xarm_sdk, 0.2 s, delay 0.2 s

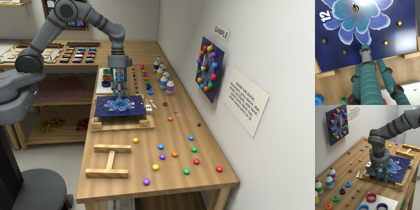R 556 101 44, 1 -30 -95, -87 -48 14, 41. Camera 551 -884 591, 18 83 -52, 98 -17 6
arm.set_servo_cartesian([556.0, 101.5, 44.1, 171.5, -15.3, -58.7])
arm.set_gripper_position(274)

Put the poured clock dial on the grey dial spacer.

arm.set_servo_cartesian([554.1, 98.8, 45.2, 171.3, -15.3, -58.2])
arm.set_gripper_position(221)
